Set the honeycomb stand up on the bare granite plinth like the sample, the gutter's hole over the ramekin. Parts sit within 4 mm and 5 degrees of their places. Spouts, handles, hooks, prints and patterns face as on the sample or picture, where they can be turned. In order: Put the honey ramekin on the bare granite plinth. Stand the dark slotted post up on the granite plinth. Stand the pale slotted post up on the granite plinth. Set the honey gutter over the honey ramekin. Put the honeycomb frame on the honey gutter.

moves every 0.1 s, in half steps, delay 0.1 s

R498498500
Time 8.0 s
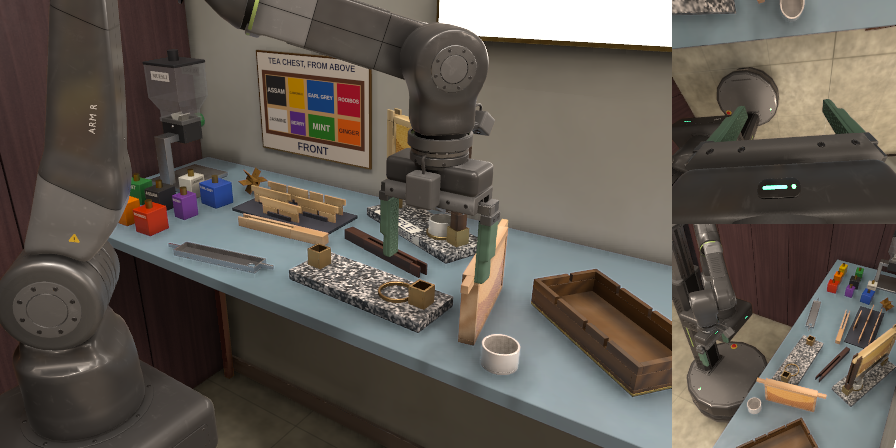C523 R524580416500600500580500440110e441480421

R503504504500506500500
R512512508500514500500
R525524514500526500500
R537534522500540498497
R545544526500550498500
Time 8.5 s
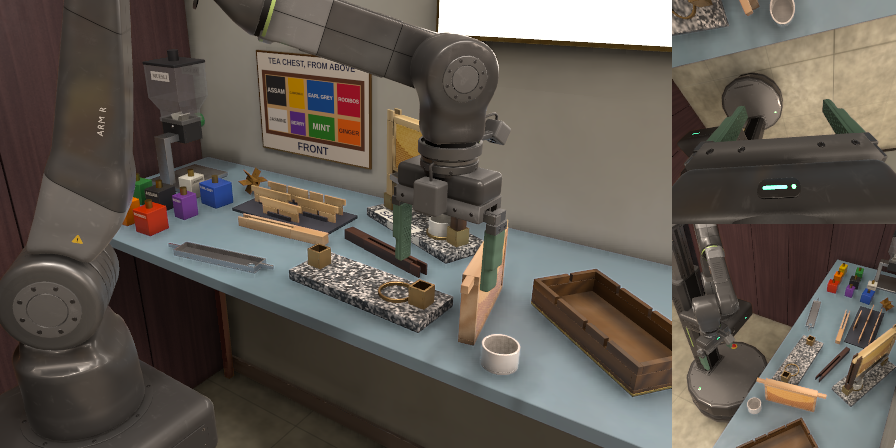C523 R528584418500600500570500429107e445482422

R550550528500556500491
R554552529502558500500
R554552529502558498490
R550552531500558498500
R549554534500558498497
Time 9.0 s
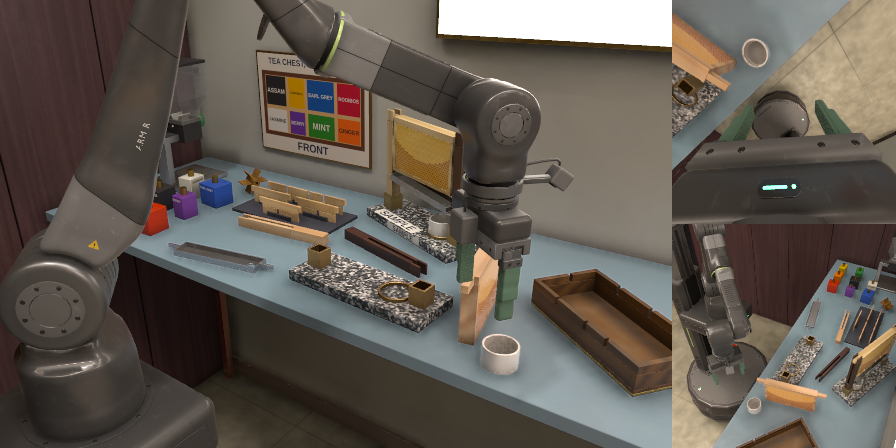C523 R543598426500600500524500403088e463489426

R542560541500558498500
R534566551500558500500
R524566555500554500500
R518560552500550500500
R513546540502538500500
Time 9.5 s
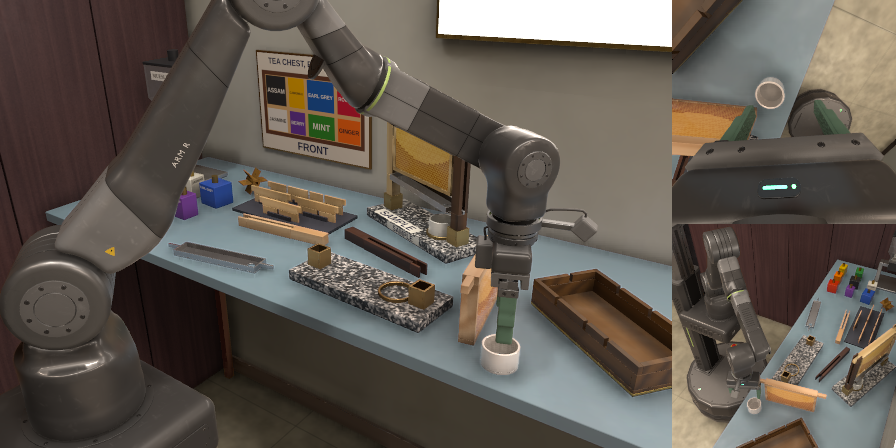C523 R554616438500600499471499404085e478501434

R507532527502526500500
R503516514500514498500
hold
hold
R498498498502500500500
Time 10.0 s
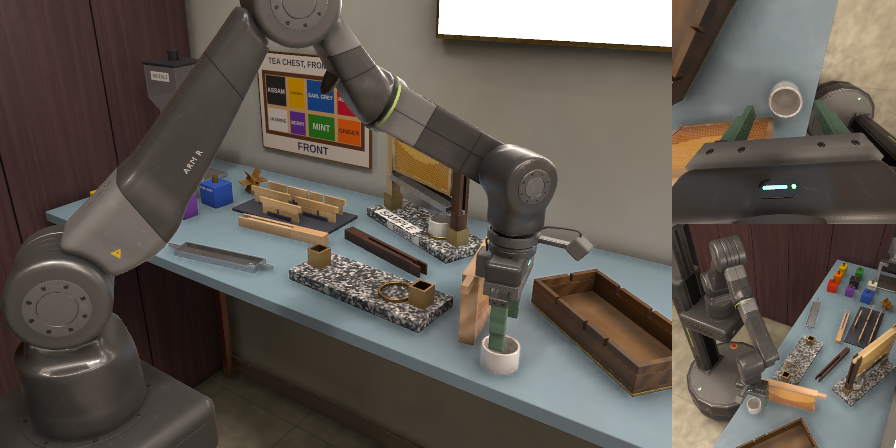C523 R555622444500600499455499411085e483506439

hold
R498498500500500500500
R498504500
R496518499
R495530497
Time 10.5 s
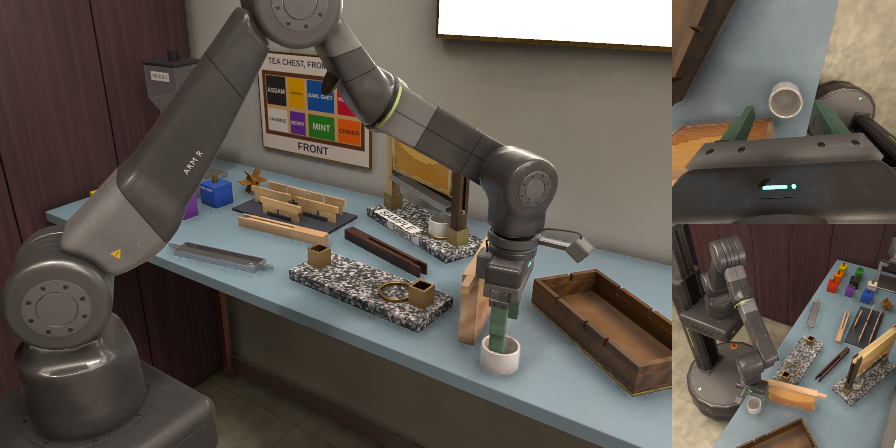C523 R555623444500600500455500411085e483506439

R495538497
R496536499
R496528499
R496516501
R498506500
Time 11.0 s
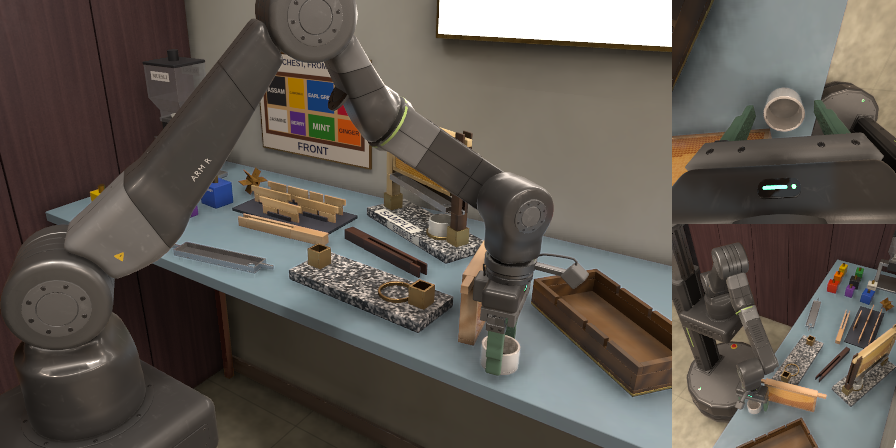C523 R555632443500600500455500411085e487510440

R498500500
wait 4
R496496499
hold
hold
hold
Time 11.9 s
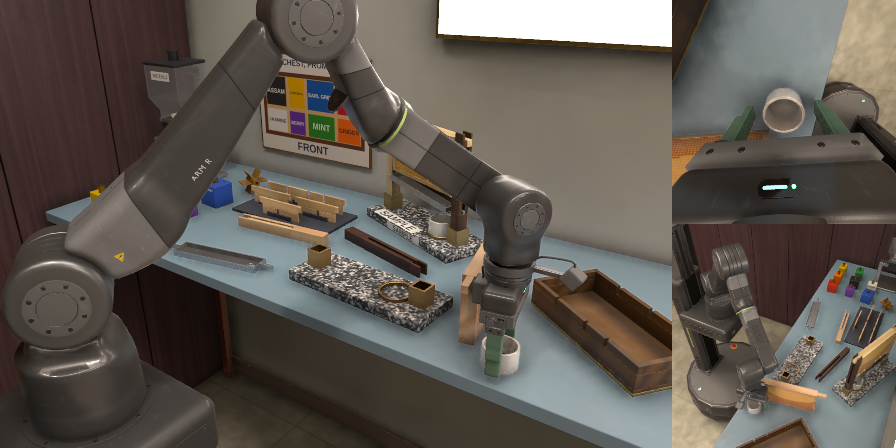C523 R555633443500600500455500411085e487510440

R498498500500500500460
R498498500500500500460
R498498500500500500460
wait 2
R498498498500500500460
R498498498500500500460
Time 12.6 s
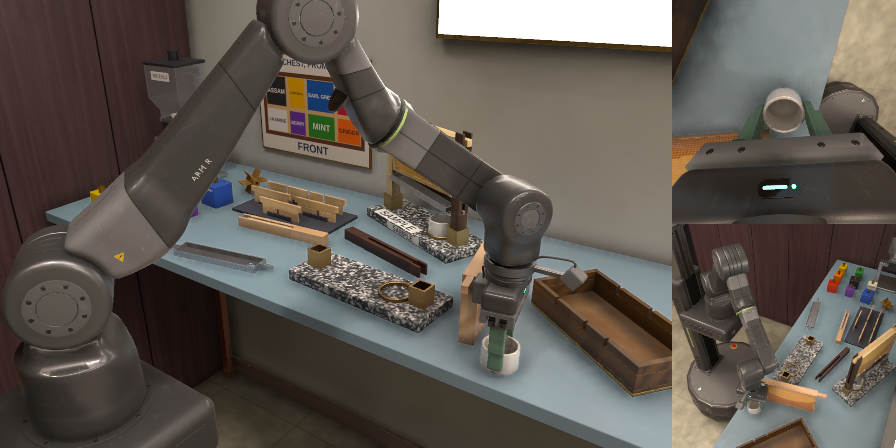C523 R555633443500600500455500411055e487510440

R498498498500500500490
R496498501500500500490
R498498500500500500490
R498498500
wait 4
R498482500
R498460500
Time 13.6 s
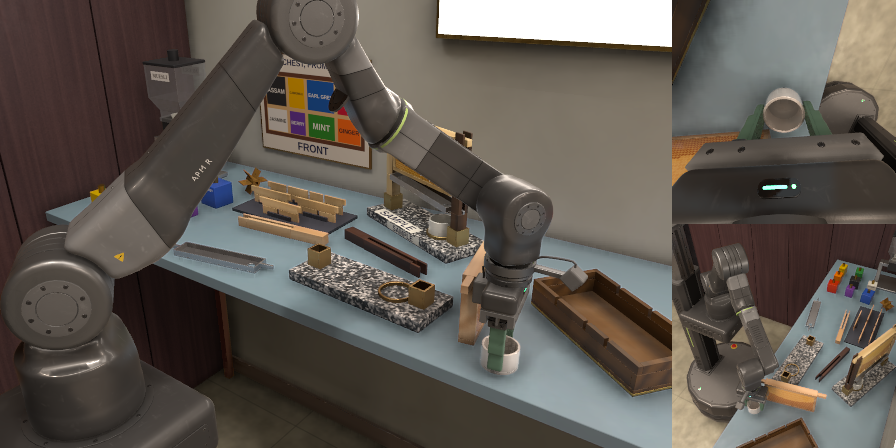C523 R555632443499600500455499411055e487511440

R500432500500502498500
R500410502
R497392507500502498500
R494388511500504498500
R485398519500506498500
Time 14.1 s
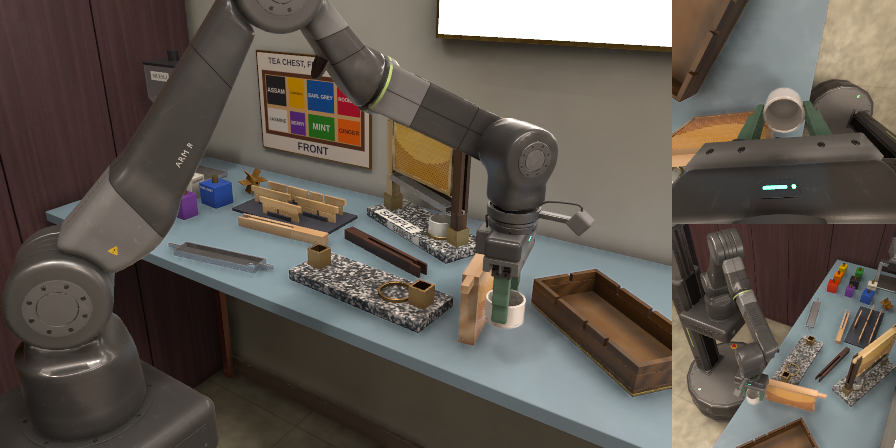C523 R555610444501600500453500411055e479502438

R475416529500506500500
R456442547500506502500
R440470564500506502500
R427496576500508502500
R419514582500510502500
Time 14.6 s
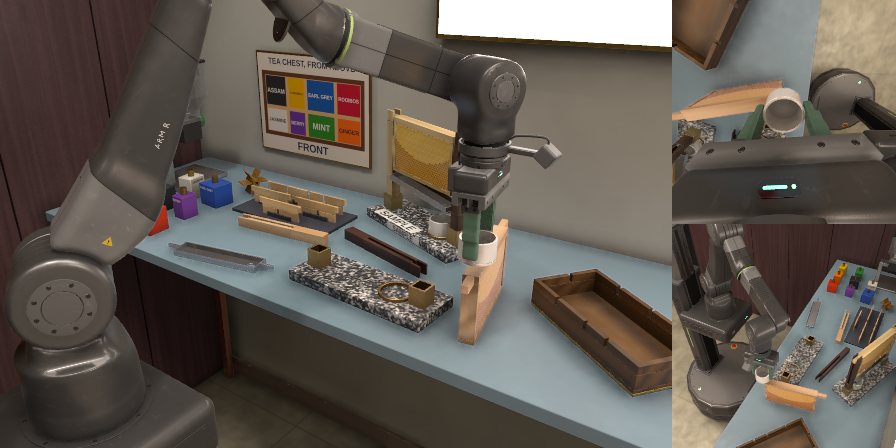C523 R544594457501600499448500414055e465493439

R421528581500510502500
R425540581502510502500
R431554580502510502500
R438564574502510502500
R452570562502510502500
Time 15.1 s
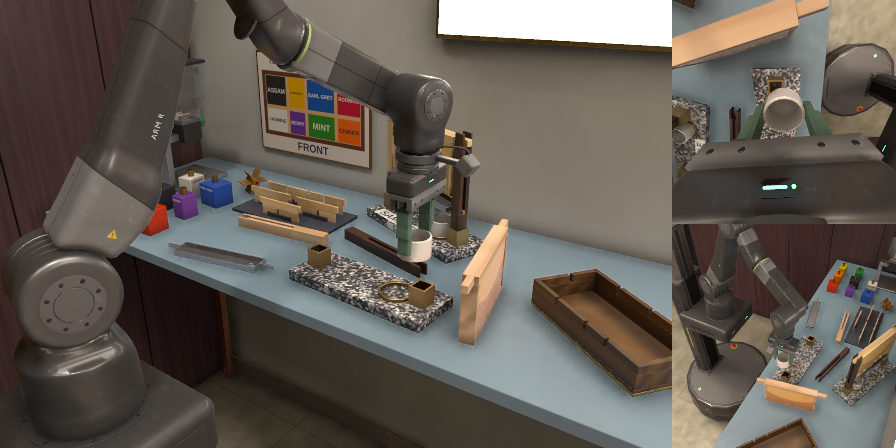C523 R525605480499600500440499420055e457491448

R466568547500508500500
R481554528500506498500
R492536514500504498500
R499516504
hold
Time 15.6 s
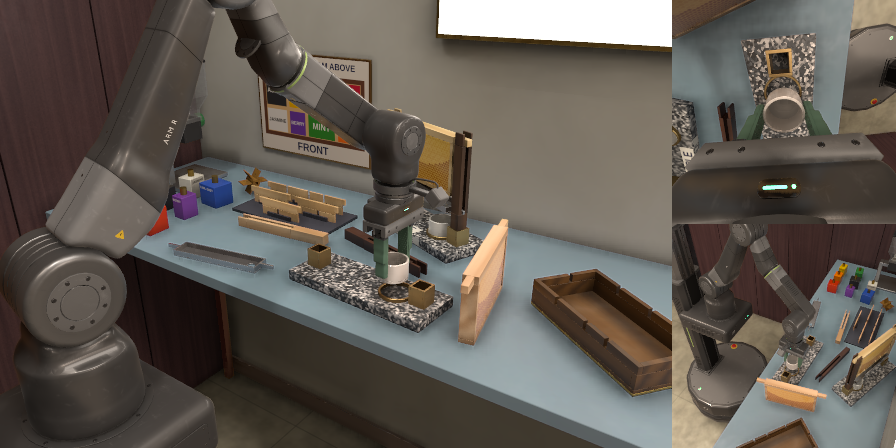C523 R519620489499600499435499424055e460497459

hold
hold
hold
R503508493
R506516491
R507518493500502500500
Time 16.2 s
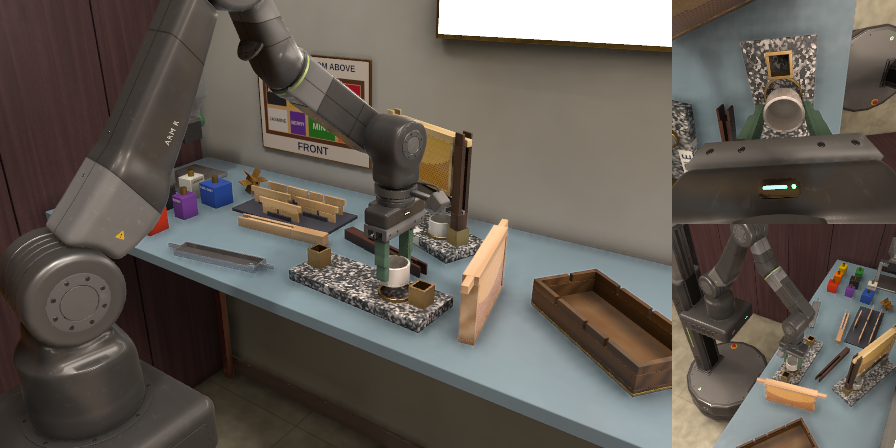C523 R519622488499600500435499424055e461498459

R503516495
R499514496
R498512498
R498510500
R498510500
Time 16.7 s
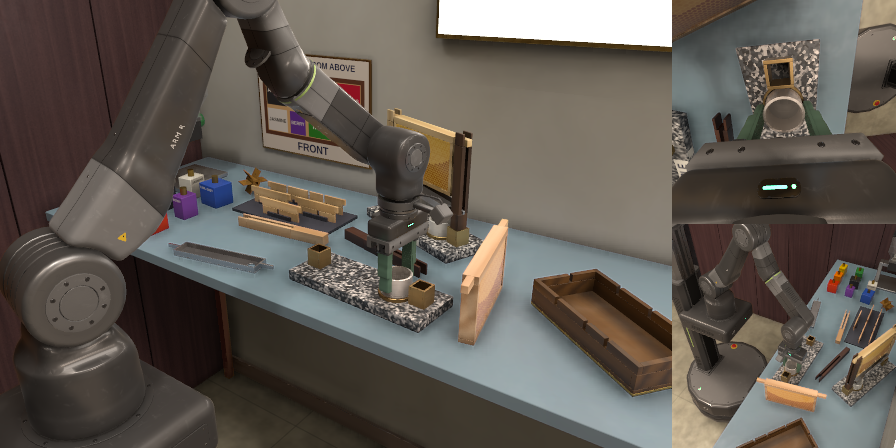C523 R520626488499600500435499424055e463500460

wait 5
R498500498
hold
hold
R498502498500500500522
hold
hold
hold
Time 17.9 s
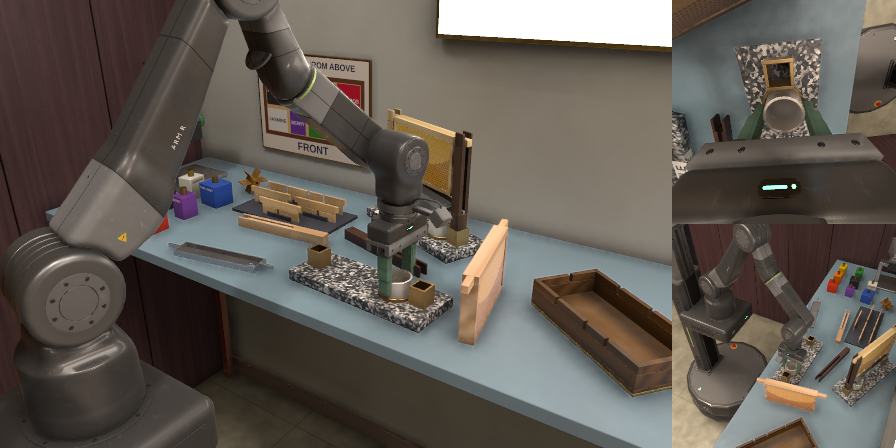C523 R520627488500600500435500424055e464500461

hold
hold
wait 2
R491486508502500502500
R481474520505502503500
R473462540508504509500
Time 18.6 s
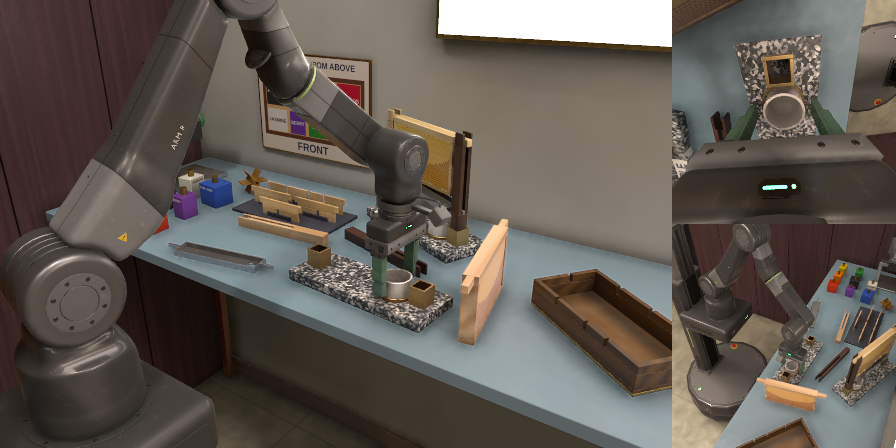C523 R519626489498600501434500424077e463500461

R472458558513506516492
R484474578523510524500
R495494596530514531477
R502508613537516536500
R504512621541516537500
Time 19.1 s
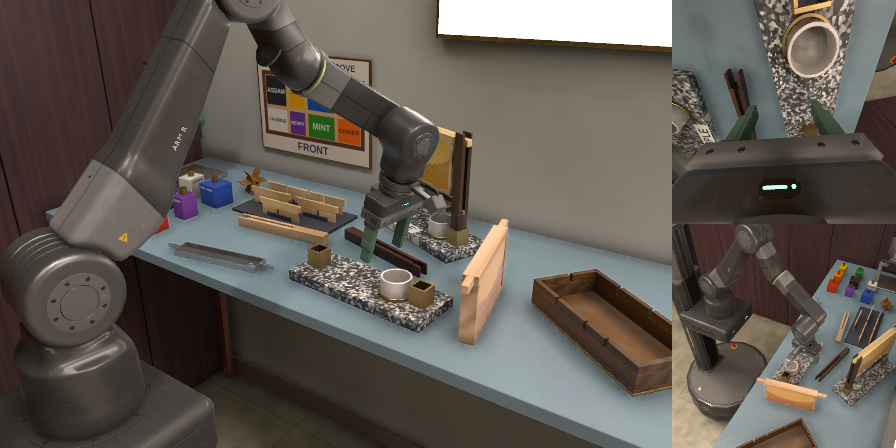C523 R515620510479596521428500431067e464501463

R505516615541514533500
R504514601536514530500
R503512573526510522500
R502508544519506513500
R500504520511504506500
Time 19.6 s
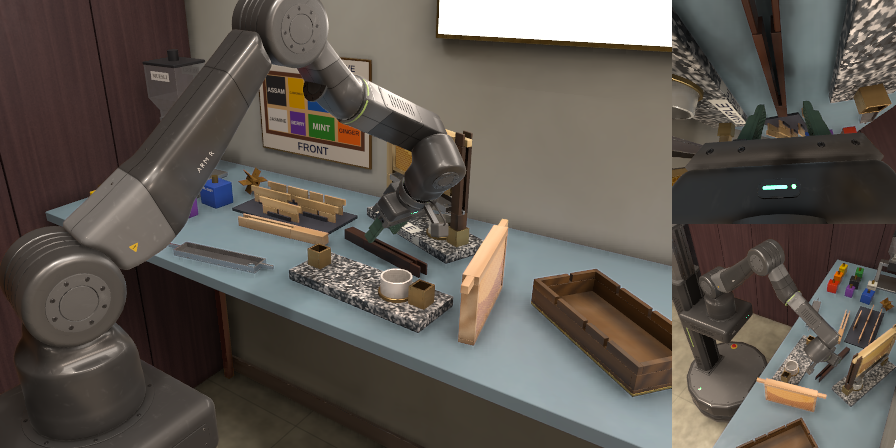C523 R516624536460577551421499439054e477517470

hold
hold
hold
R498510500
R498522500
R498530500
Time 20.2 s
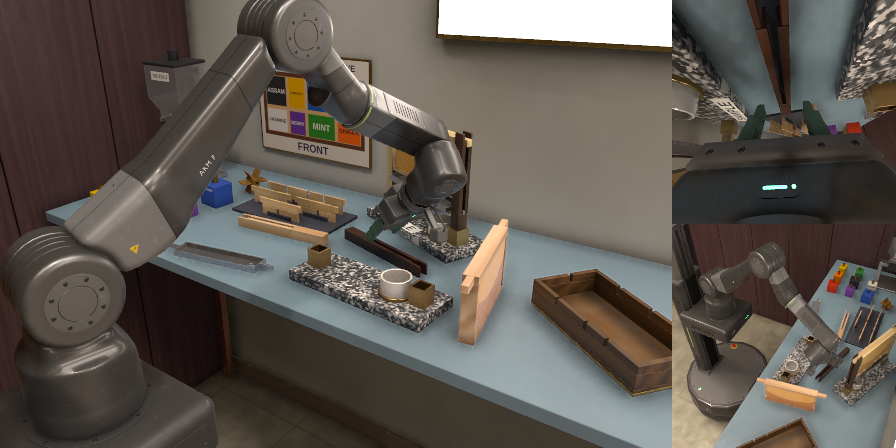C523 R516625537460574554420500440054e479519471

R498534498
R498532498
R498522498
R498510498
hold
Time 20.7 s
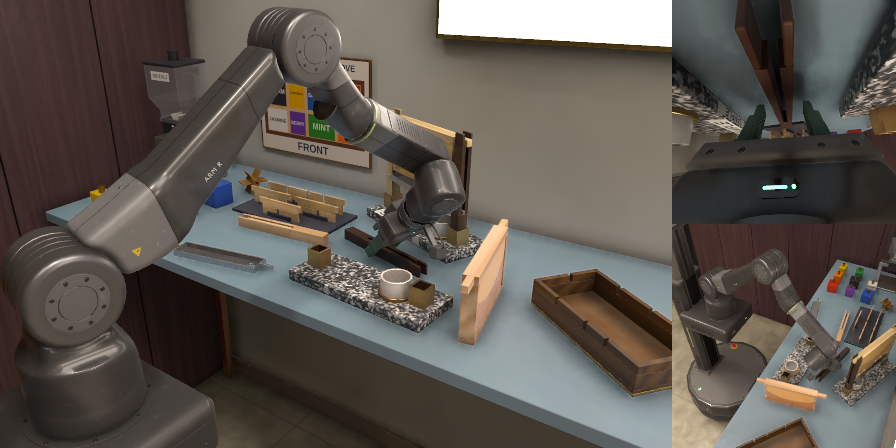C523 R516634537460574554420500440054e482524473

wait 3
R498498500
hold
hold
R498498500500500500460
R498498500500500500460
R498498498500500500460
R498498498500500500460
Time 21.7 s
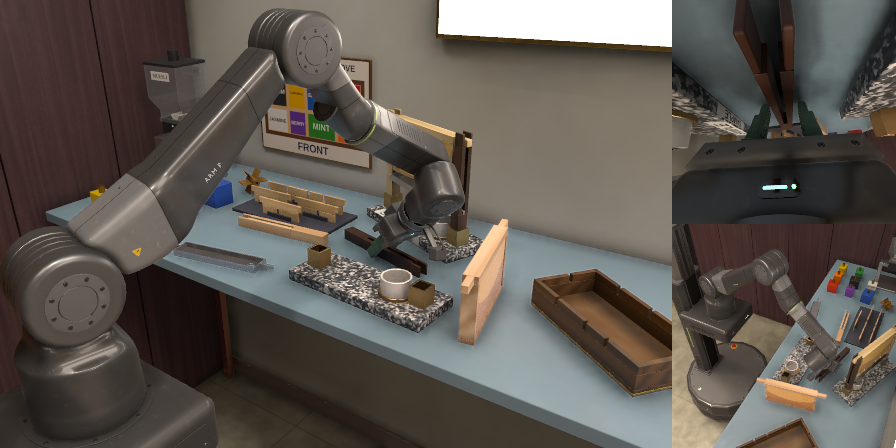C523 R516634538460574554420500440029e482524473

hold
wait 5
R499484496498500498500
R502466489495498495500
R504444475486496488500
R507430458476496480500
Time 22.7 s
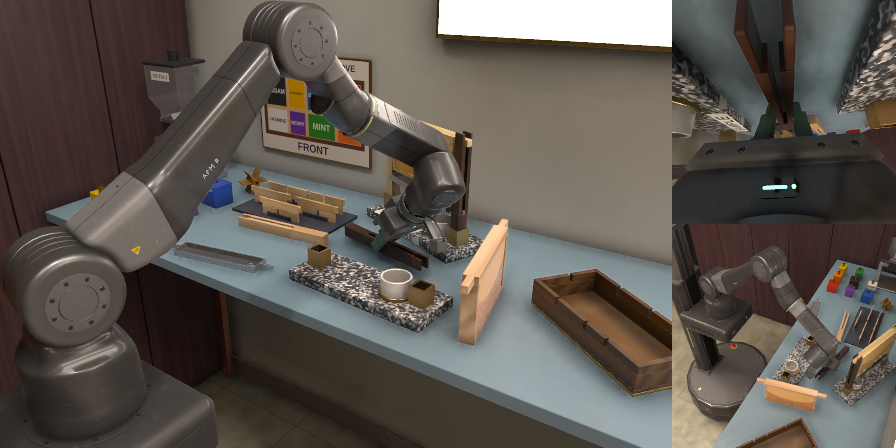C523 R517629536461577551421500439023e480521472

R511424439464494472500
R515426424457492465500
R516428420454492460500
R517428418454492458500
R519428417454492458500
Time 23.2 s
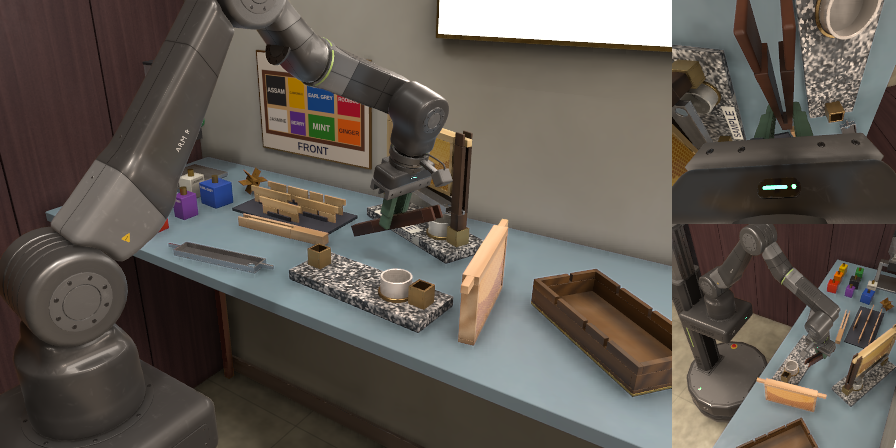C523 R520610517486597517424501434023e464504466

R519430417454492458500
R519434417454492458500
R520440419456492457500
R520454421455492455500
R521470423457492455500
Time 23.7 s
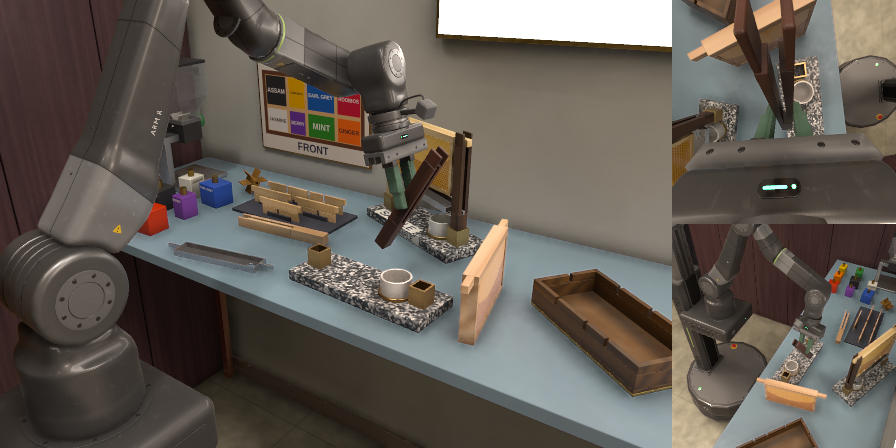C523 R526592495525594476430501429023e450493460

R518492432460492457500
R516510440465492462500
R511516457475494472500
R505512473485496482500
R502506487494498491500
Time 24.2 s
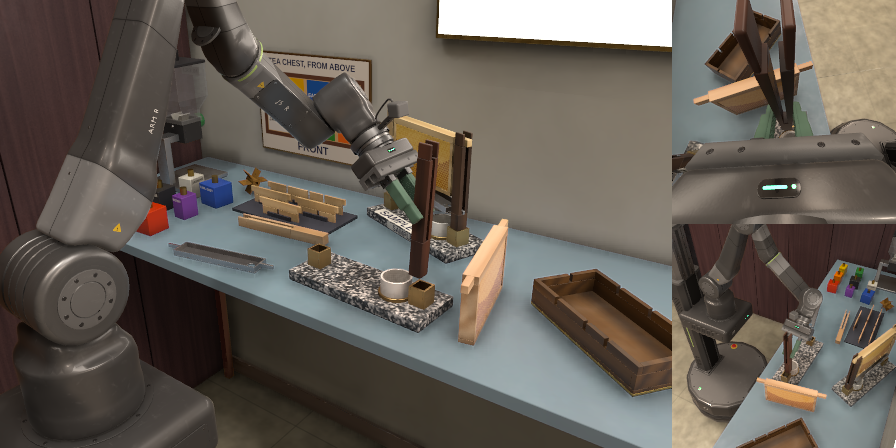C523 R530592480554569453434500425023e448492461

R499502496497498496500
hold
R500500498500500500500
hold
R500502498
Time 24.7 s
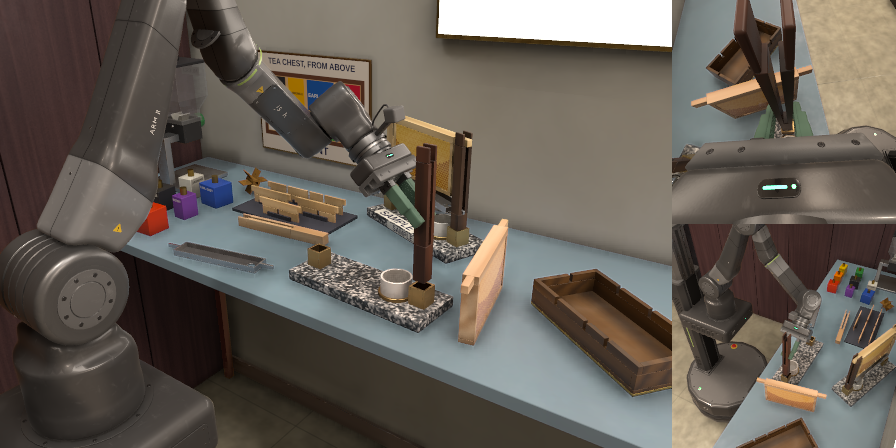C523 R531593479557567452435500424023e448493461

R498506498
R497508496
R500508498
R500510498
R498510498
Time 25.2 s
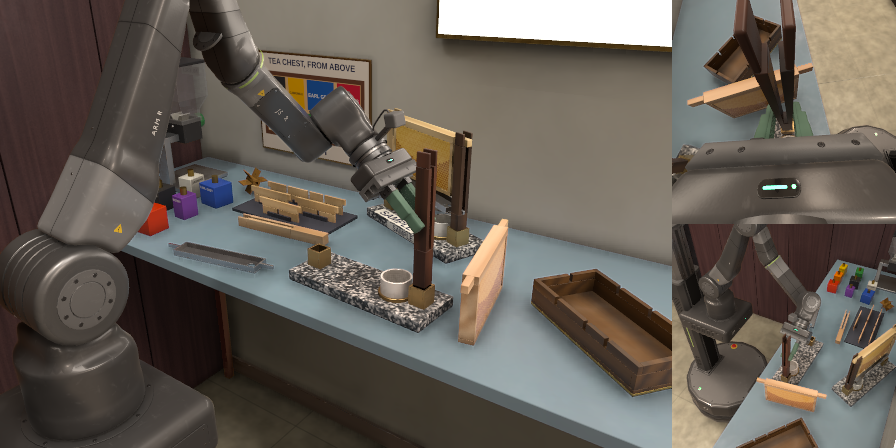C523 R531596479557567452435500424023e449494462

R498508498
R500510498
R500510498
R498510498
R498508498
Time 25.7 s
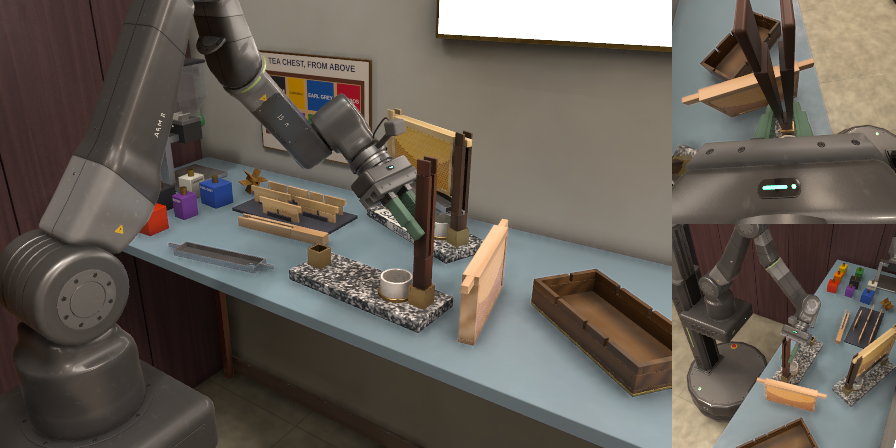C523 R531599479557567452435500424023e450495463

R498508498
R498508498
R500510498
R500510498
R498510500
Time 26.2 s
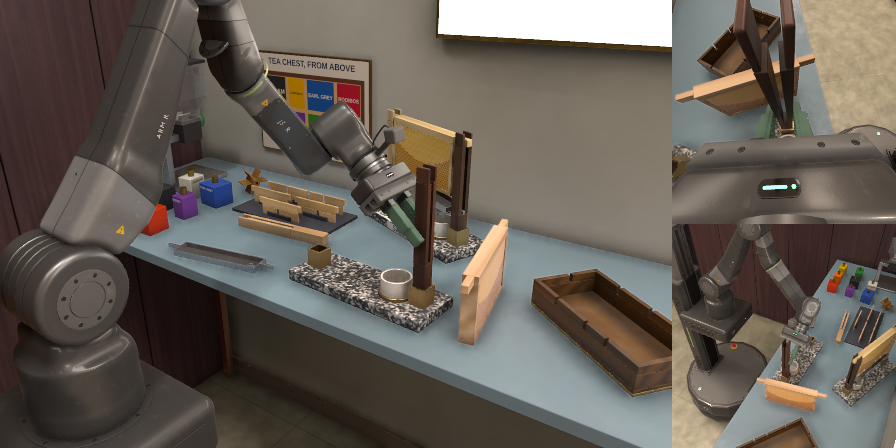C523 R531602479557567452435500424023e452496465

R498508500
R498508498
R500508498
R500508498
hold
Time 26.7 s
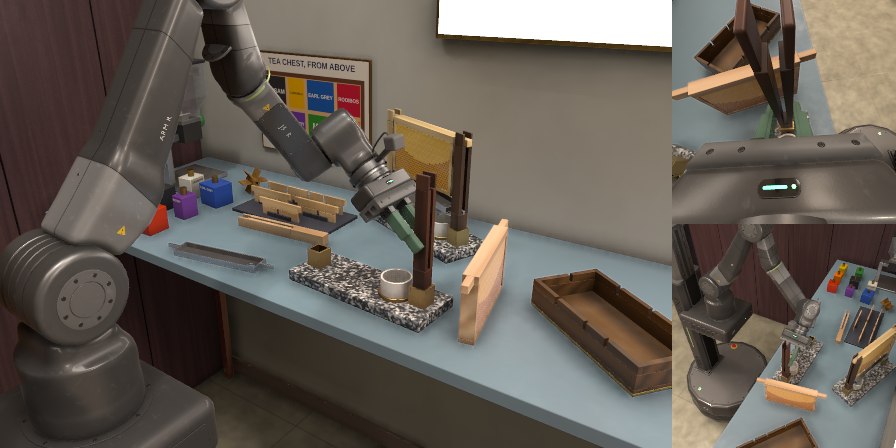C523 R531604479557567452435500424023e453497466

hold
R500498498
hold
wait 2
R498498498500500500522
hold
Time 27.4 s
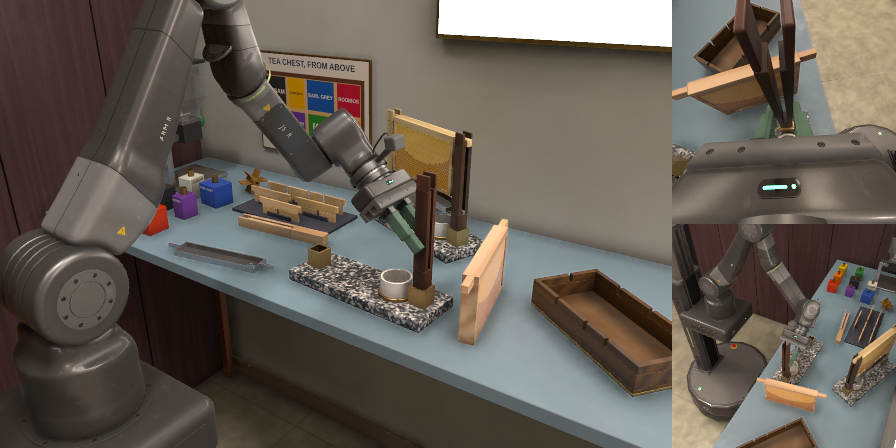C523 R531604479557567452435500424023e453497466

hold
hold
hold
hold
hold
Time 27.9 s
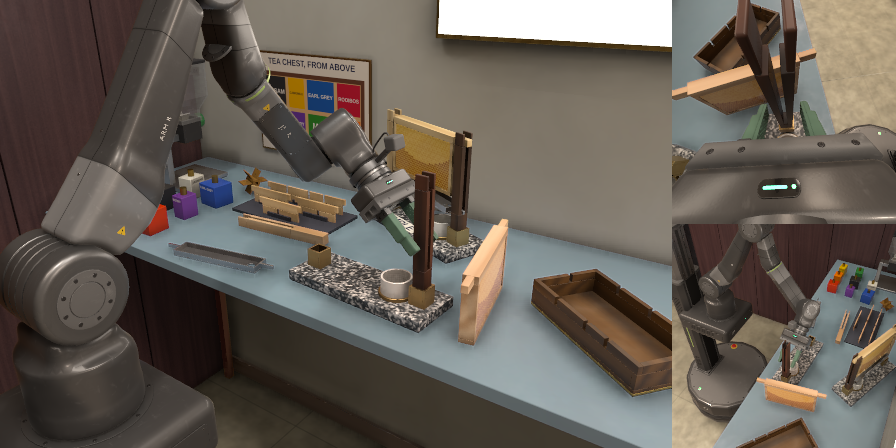C523 R531604479557567452435500424045e453497466

hold
hold
hold
hold
hold
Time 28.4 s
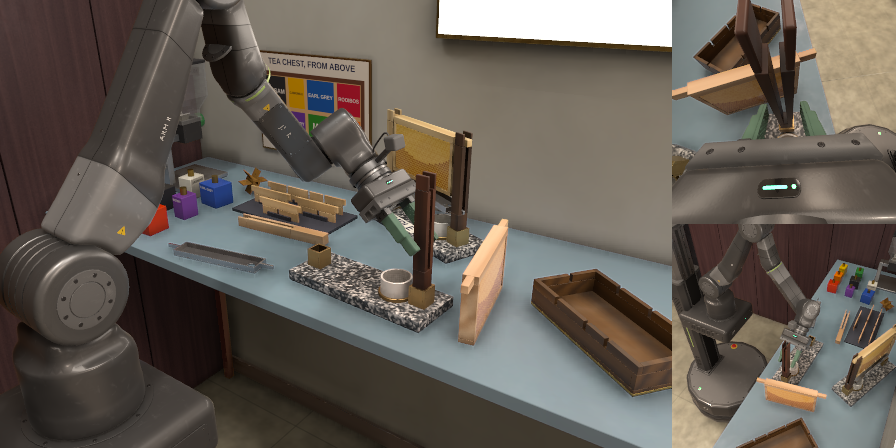C523 R531604479557567452435500424045e453497466

hold
hold
R488502512502496502500
R472506527505488507500
R456506547511474516500
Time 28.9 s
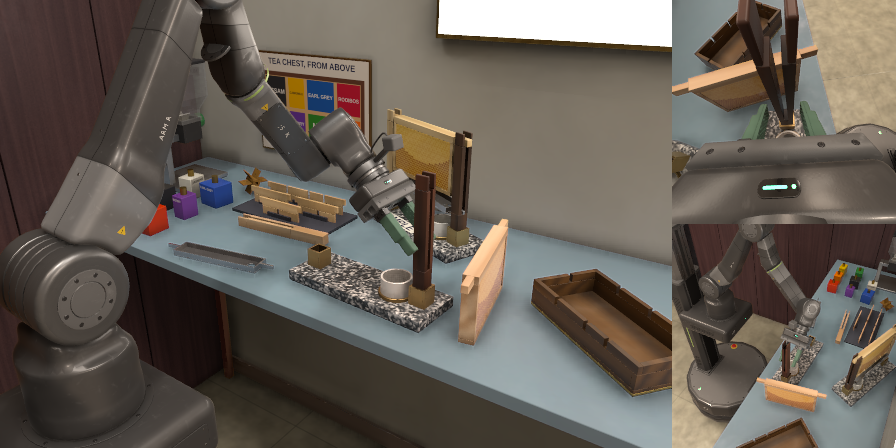C523 R529605481557568454437500422045e452497466

R446506561516460523500
R445508567515452528500
R447510567512448530500
R449512566510446531500
R451510564508446531500
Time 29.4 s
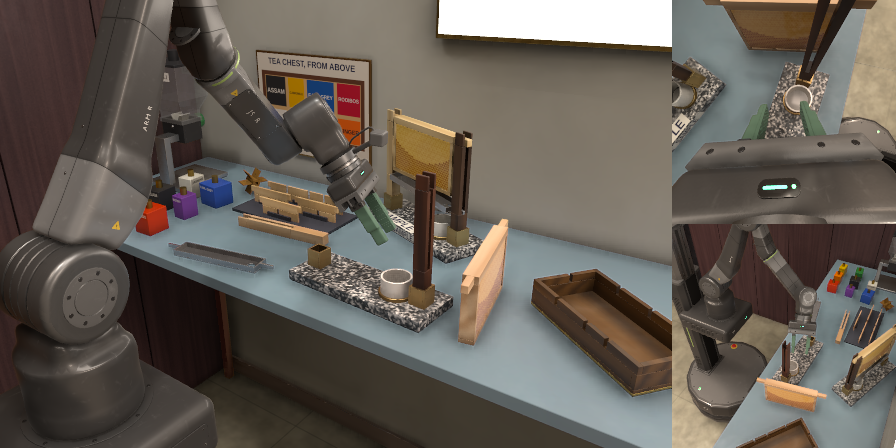C523 R515608498551585486474500404045e443492462

R454510559503446530500
R455512553499446527500
R456512551496446525500
R456512549494444525503
R456512547492442524500
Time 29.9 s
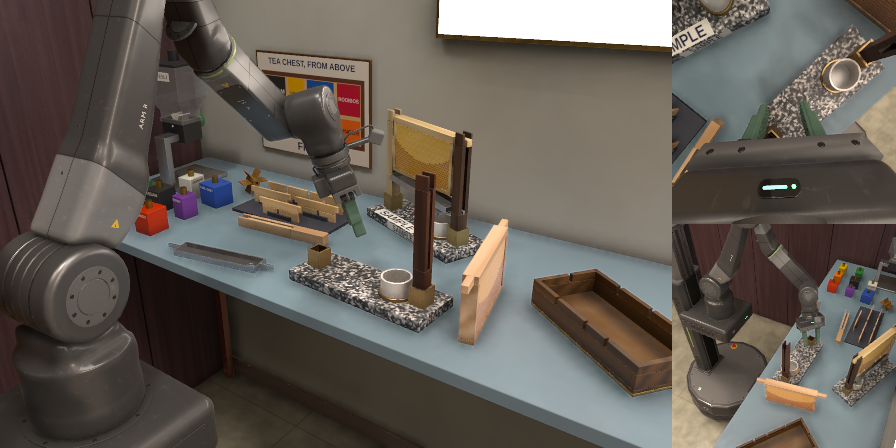C523 R503611514528596507524500403045e440491463

R453512545490442524504
R453512543488442523500
R455512543485442519500
R457512540483442517500
R458512538481440516500
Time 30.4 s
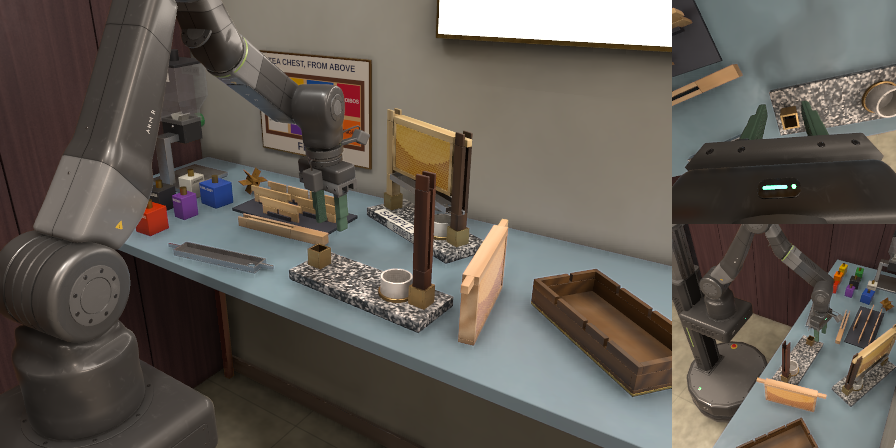C523 R491615527505600504572499430049e441495470

R460512536480440514500
R462512535480442512504
R464512535477442508500
R466510535477442506500
R468508534476442504500
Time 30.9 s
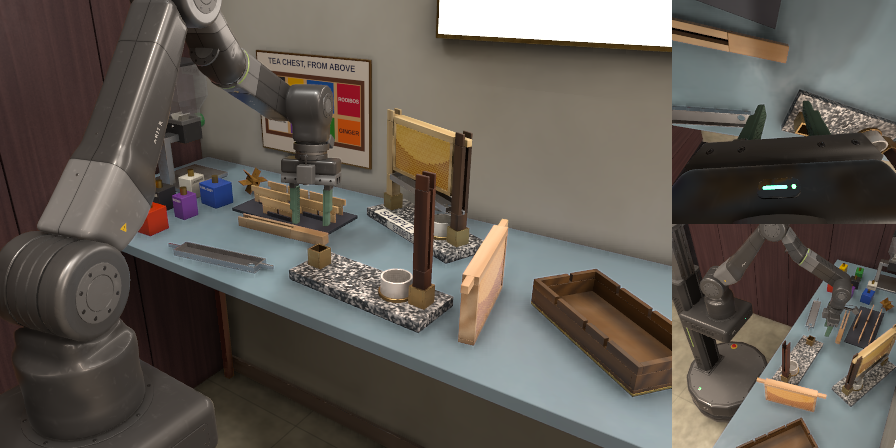C523 R481618537497598483598500480053e440505484

R470508534476444500500
R470510536475444496500
R472508538475442494500
R475508539476442492500
R477506539476444490500
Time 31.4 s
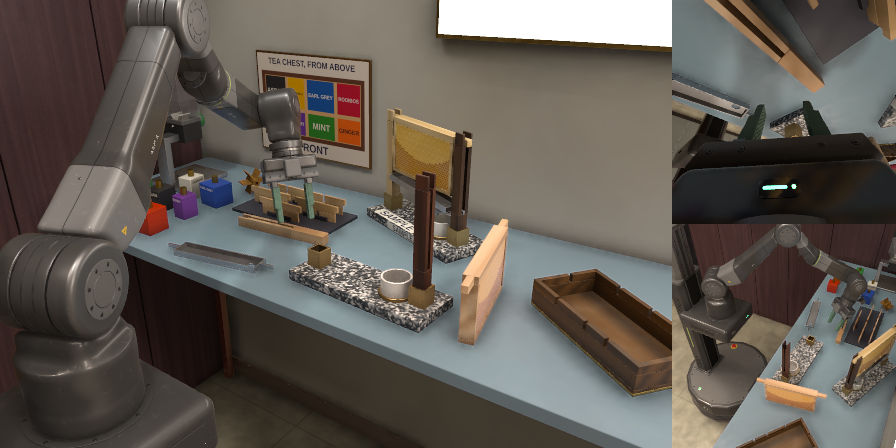C523 R473621548514591462594500534053e433517498

R477506541477444486500
R478506545481444483500
R478506545483446483500
R481504540485452482500
R487502529489464486500
